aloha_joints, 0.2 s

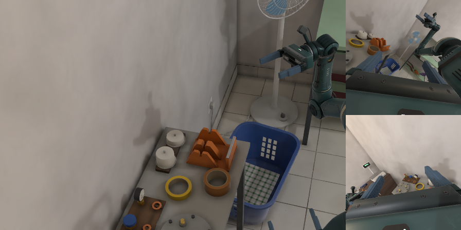R joints 16 46 58 137 -89 87 15, 341 -362 472, 92 39 -7, 38 -91 -19, 110. L joints 7 43 -3 129 -61 62 -32, 343 106 292, 7 -99 -7, -94 -9 32, 110. Torso joints 408. Base. Camera 565 816 1408, 8 -72 -69, -100 -2 -9
[0.130, 0.757, -0.058, 2.246, -1.072, 1.076, -0.558, 1.00, 0.282, 0.795, 1.017, 2.397, -1.550, 1.515, 0.265, 1.00, 0.408, 0.000, 0.000, 0.000]

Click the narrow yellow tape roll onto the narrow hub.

[0.127, 0.758, -0.055, 2.252, -1.071, 1.075, -0.557, 1.00, 0.283, 0.794, 1.025, 2.398, -1.544, 1.519, 0.266, 1.00, 0.408, 0.048, -0.004, -0.019]
